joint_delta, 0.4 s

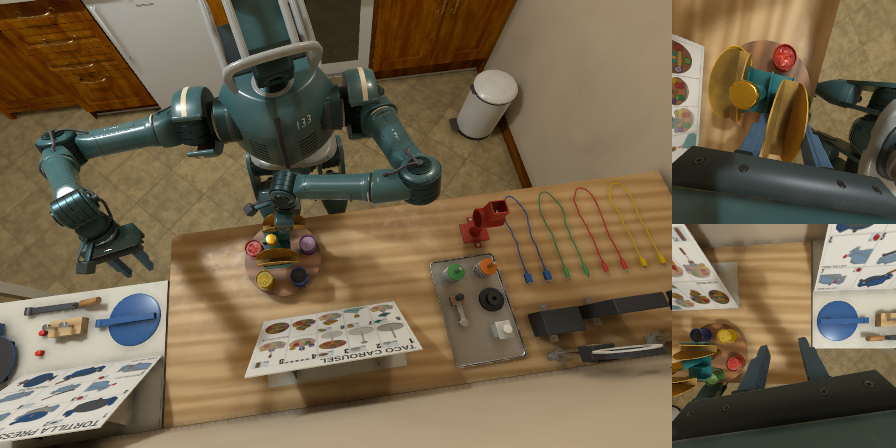R joints 116 82 -89 116 -83 94 23, 407 -369 1144, 33 6 -94, 21 -98 1, 41. L joints 109 15 -99 122 -80 66 16, 284 -41 1023, 0 -20 -98, -100 -1 0, 42. Torso joints 419. Base. Camera 660 87 1920, -36 3 -93, 12 99 -2

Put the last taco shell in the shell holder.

L468502466486458481482499 B500500500
